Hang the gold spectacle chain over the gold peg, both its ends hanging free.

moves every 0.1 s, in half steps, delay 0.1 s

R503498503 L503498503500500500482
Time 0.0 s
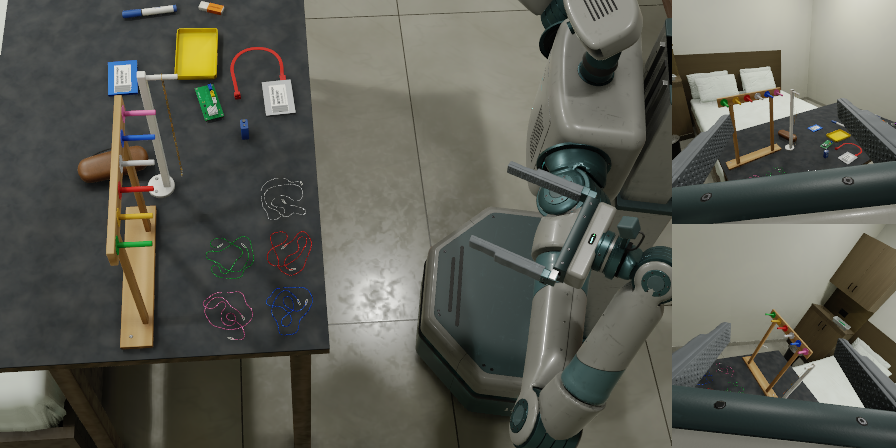C559 R539792574432517429429462559128e556842672 L566812447413507548547485587128e596878382

L484514514498502500500
L452536535495506497476
L421560552491510496500
L403574564489514493482
L398578567489514495500
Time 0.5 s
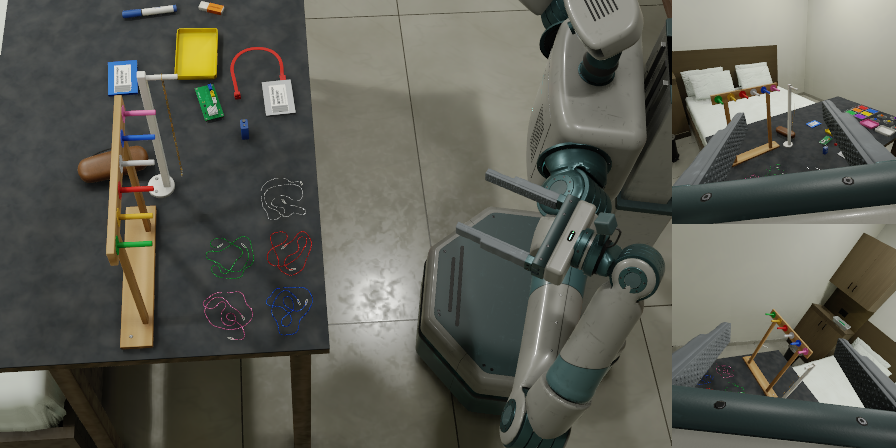C559 R539792574432517429429462559128e556842672 L558818452414510550549487586079e592882383

L400578567489514495482
L400578567489514495500
L400576567489514493482
L398574569487514493500
L398570569487514493482
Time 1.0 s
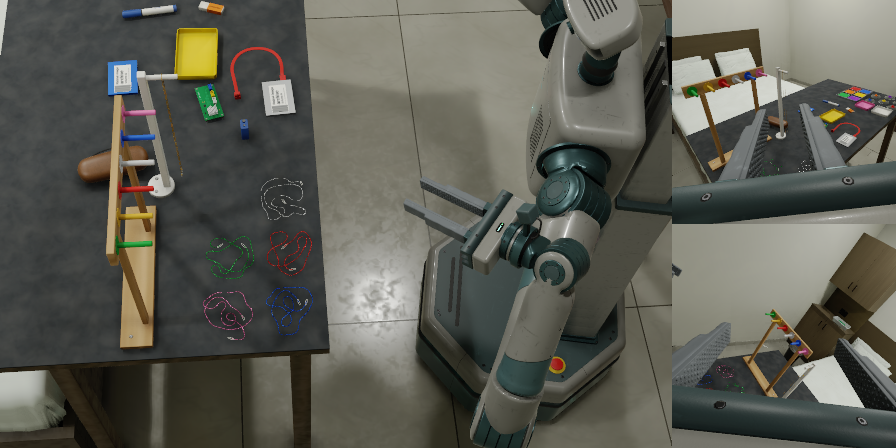C559 R539792574432517429429462559128e556841672 L535835466421519558558491581039e581897389

L395564570487516495500
L395556570487516495494
L391550571487516495500e473486510
L389544571487516493500e457474514
L387536572487516493500e426480531
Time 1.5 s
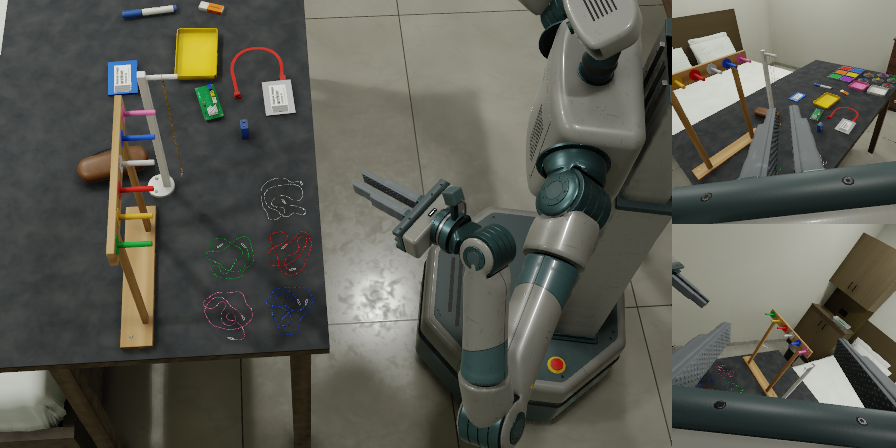C559 R539792574432517429429462559128e556841672 L516846479428527564565495576014e578898390

L384530574487516493500
L382522575485516492500
L381514577485518492500
L381508577484518492500
L381502579483520494500
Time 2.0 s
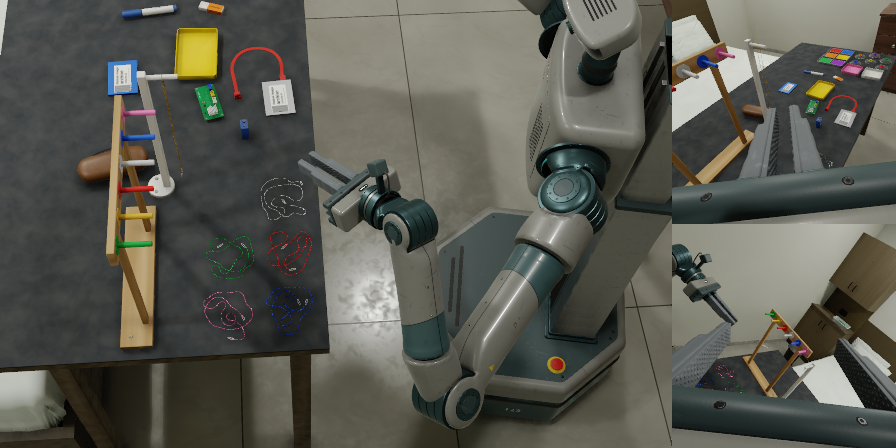C559 R538792574432517429429462559128e556841672 L492852493438538569574497567014e559894400

L379498578483520494500
L376496580484518492500
L376494580484518492500
L376494580484518492500
L377496578483518494500
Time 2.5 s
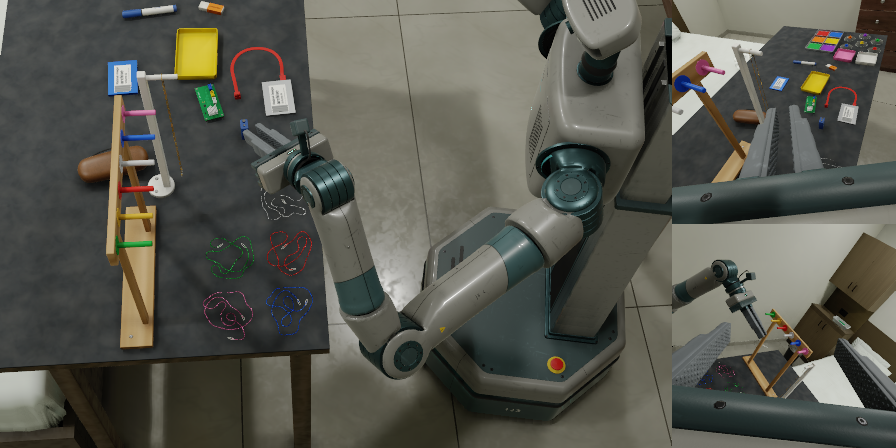C559 R539792574432517429429462559128e556841672 L465852510453550572584499555014e532886425

L377502576485516494500
L379508576489512495500
L382518575
L389526573496502499500
L398530567
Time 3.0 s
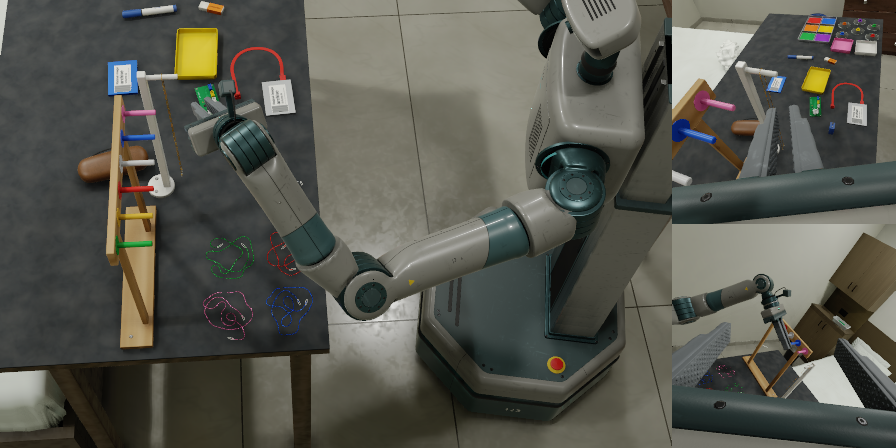C559 R539792574432517429429462559128e556841672 L443854524462557573588499547014e521877443

L415532559
L433530553
L455524538
L474514522
hold
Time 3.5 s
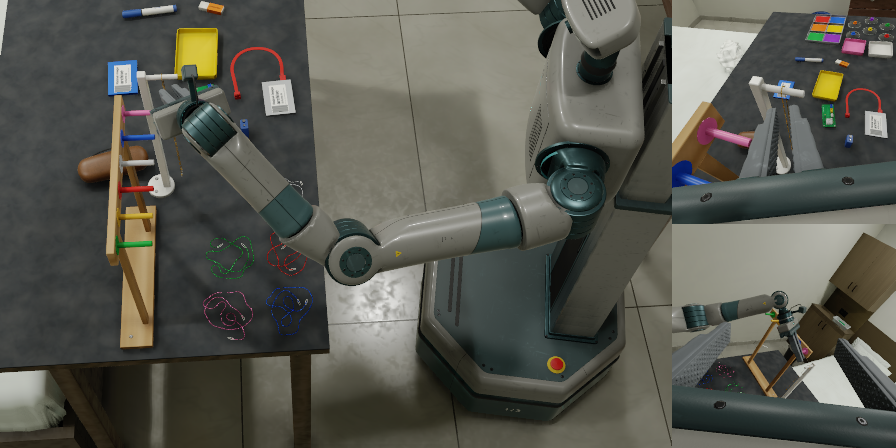C559 R539792575432517429429462559128e556841672 L428860536462558572588499547014e515874458

hold
hold
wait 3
L504496499
L507494498
hold
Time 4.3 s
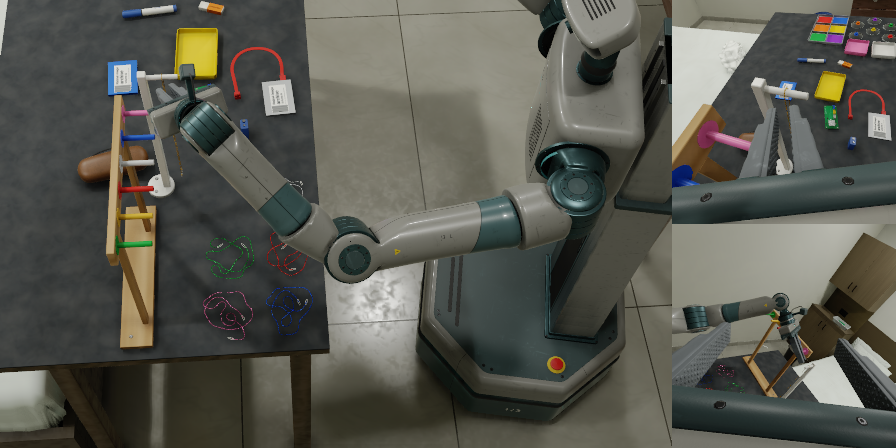C559 R539792574432517429429462559128e556841672 L427861536461558572588500548014e515874459

L504496499
hold
hold
L496514517e495512521
L489528534
L485536542
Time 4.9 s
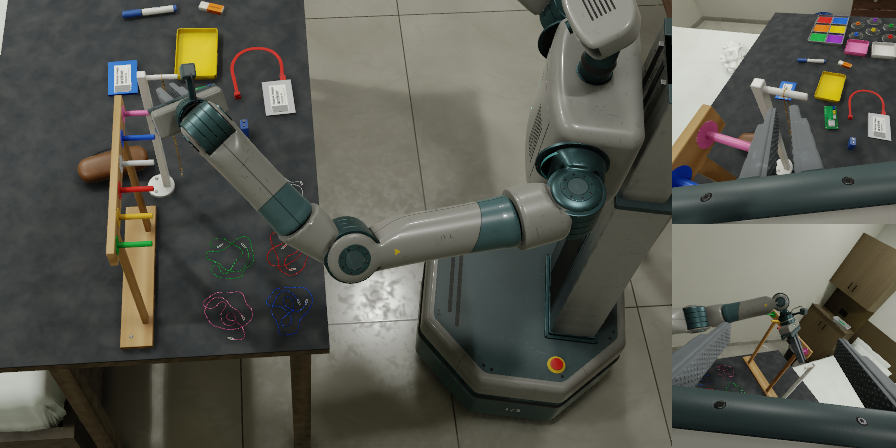C559 R539792574432517429429462559128e556841672 L427861537461557572588500548014e515874460

L486530540
L492518523
L497508512
hold
L502498500500500502497
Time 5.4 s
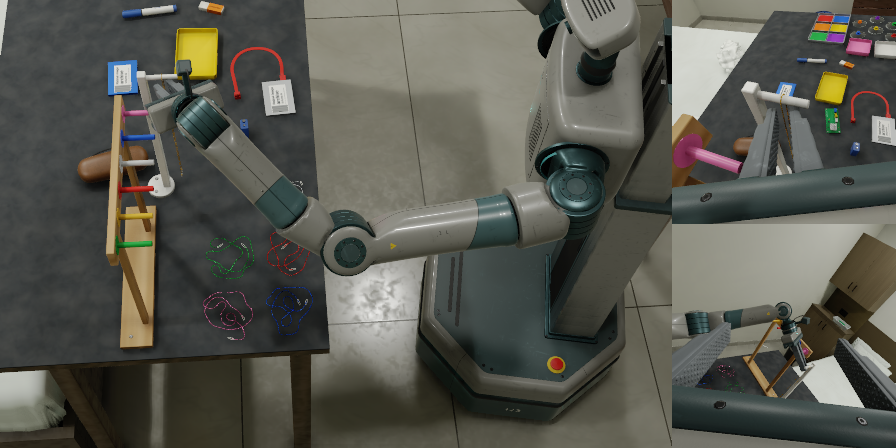C559 R539792575432517429429462559128e556841672 L425866543461558572588500548014e514877465

hold
L502498500500500500497
L502498499500500500497
hold
L504498499500500500497
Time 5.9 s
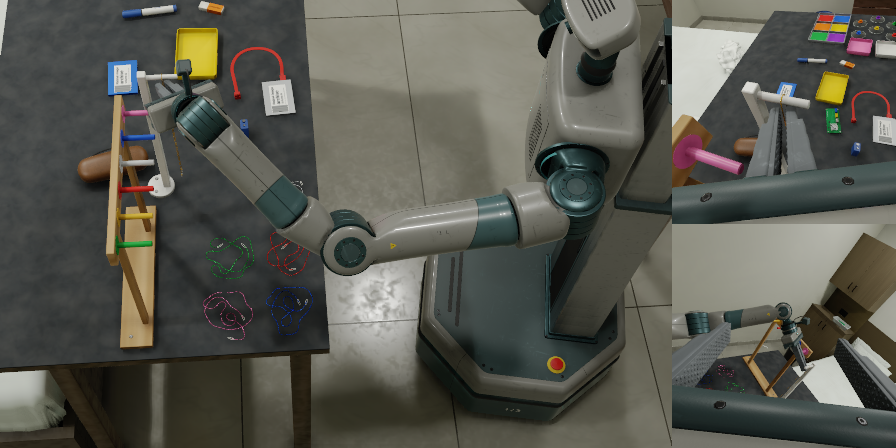C559 R539792575432517429429462559128e556841672 L424867543461558572588500548007e514877465

hold
hold
L502498499
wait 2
L513498499
L525498498502500500500
L542498498
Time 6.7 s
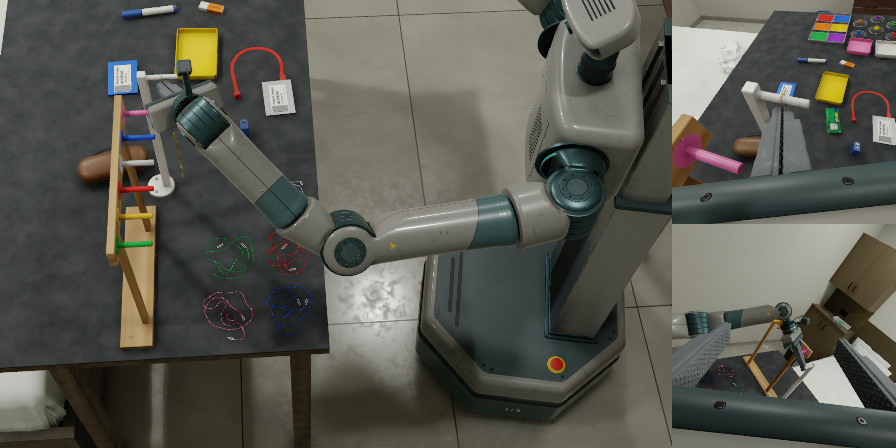C559 R539792575432517429429462559128e556841672 L425867543461558572588500548001e514878464

L555498495500500502500
L561496489493498504500
L559494480484498506500
L546492466475498508500
L528490454468496510500
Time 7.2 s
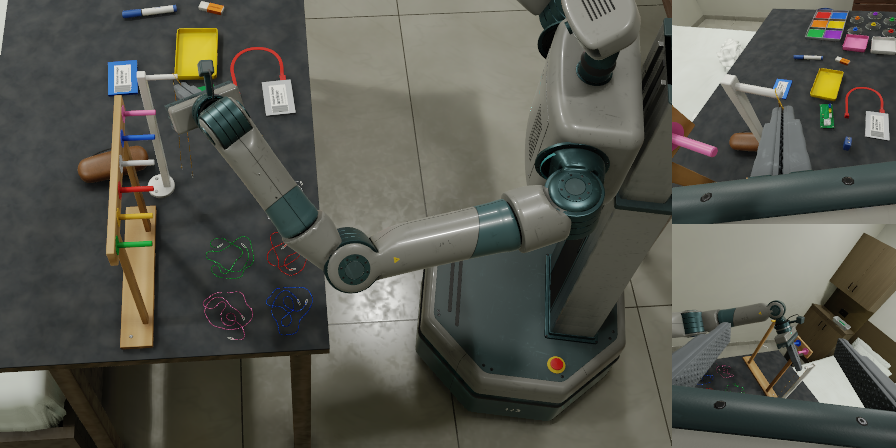C559 R539792574432517429429462559128e556841672 L434866542459559570587503549001e516881457

L512488437464496511500
L503486422464496511500
L500484405464496511500
L499482392464496511500
L498480378462494513500e517462459
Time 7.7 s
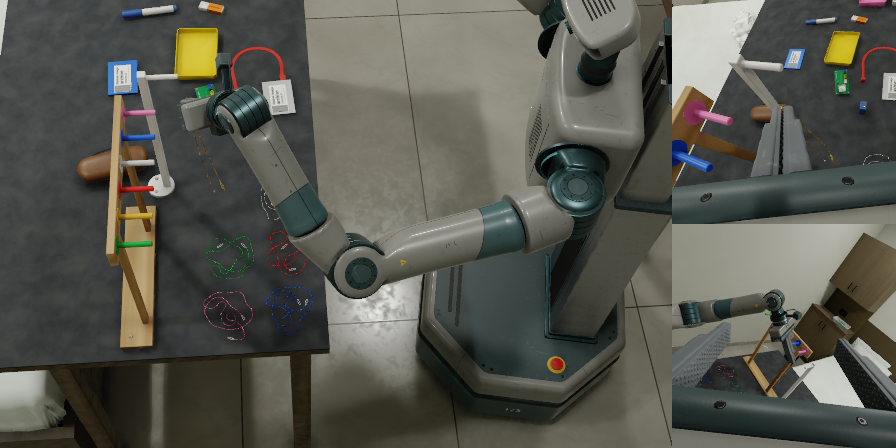C559 R539792575432517429429462559128e556841672 L437865529452569554585521548001e518874451

L497478365462494513500e520468455
L497478359462494513500e523466450
L496478354464496511500e526466447
L495478356464496511500e528468447
L496476361464496513500e527472451
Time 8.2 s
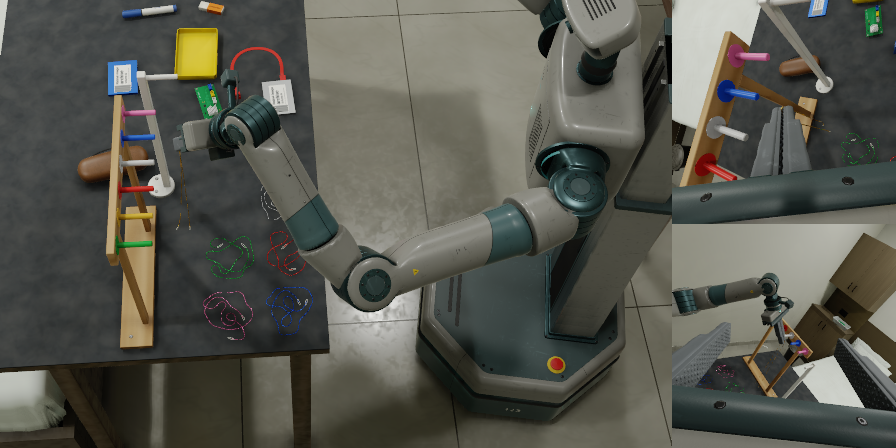C559 R539792574432517429429462559128e556841672 L436861503444576533581540543001e522867441

L497480373462494513500
L498480386462494513500
L498482402462494513500
L499484415464494513500
L501488430464494513500
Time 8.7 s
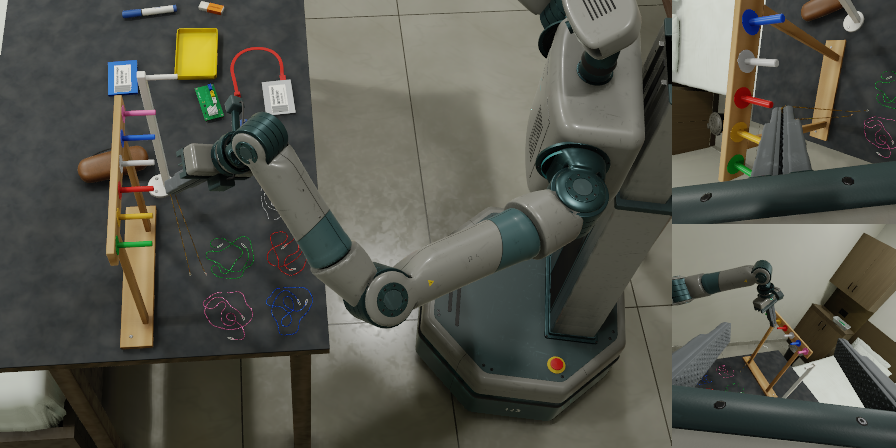C559 R539792574432517429429462559128e556841672 L435857479437576512575557533001e528862431

L502490445464494511500
L502492461468496510500
L500492475475496508500
L501494488484498506500
hold
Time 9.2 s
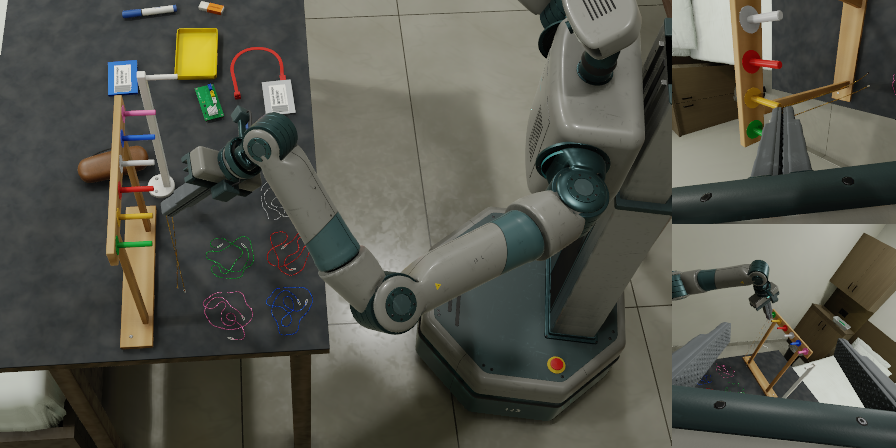C559 R539792574432517429429462559128e556841672 L434856468431572493569569521001e531860428

hold
hold
hold
hold
hold
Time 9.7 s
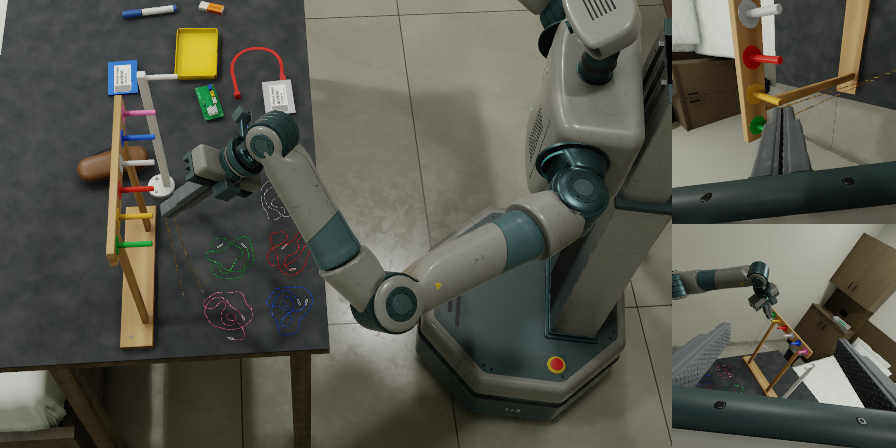C559 R539792574432517429429462559128e556841672 L434855467430570490568571519001e531860427

hold
hold
hold
hold
hold
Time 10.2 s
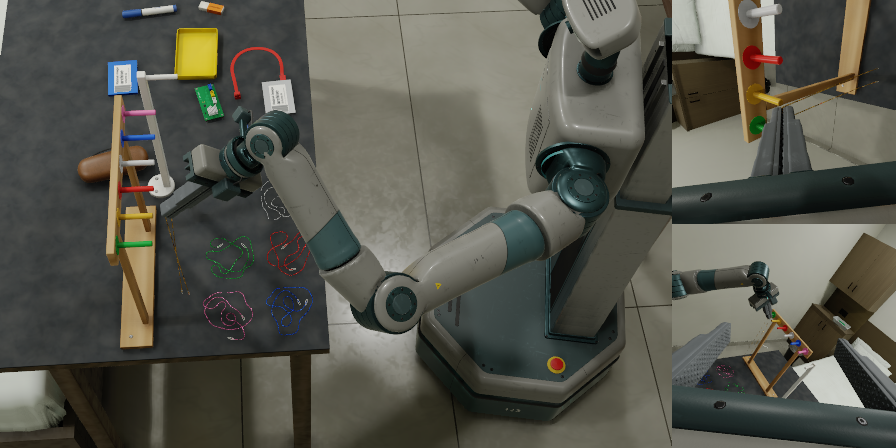C559 R539792574432517429429462559128e556841672 L434855467430571490568571519001e531860427

hold
hold
hold
hold
hold
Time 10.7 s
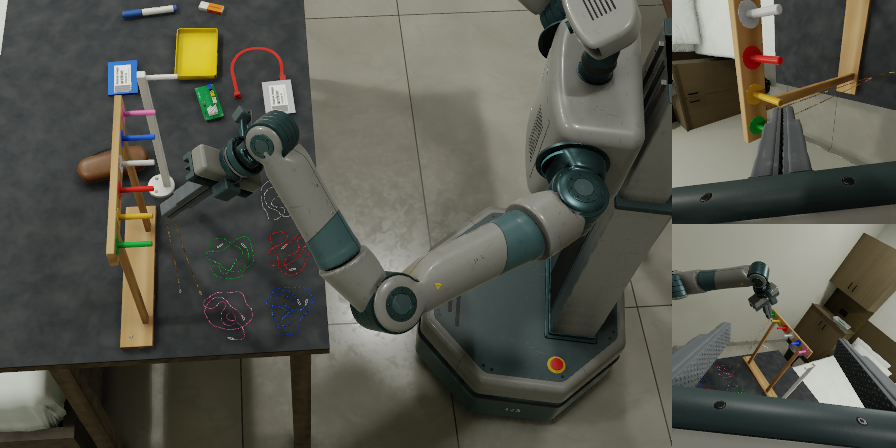C559 R539792574432517429429462559128e556841672 L434855467430571490568571519001e531860427

hold
hold
hold
L488498499
L472498497
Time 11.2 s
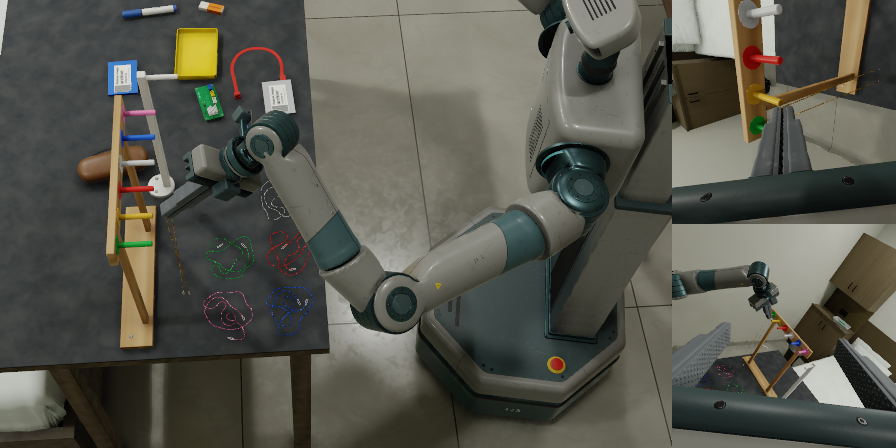C559 R539792574432517429429462559128e556841672 L434855467430571490568571519001e531860427

L457498497498500500500
L449498497
L448500493
L452500488
L461502476
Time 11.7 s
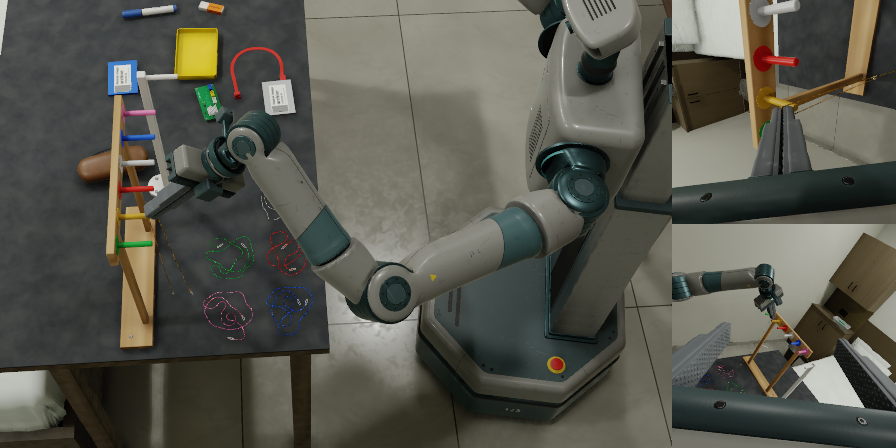C559 R539792574432517429429462559128e556841672 L425856466430571490569570519001e527858433

L471504470
L482516473
L493528480
L499540487
L501542494
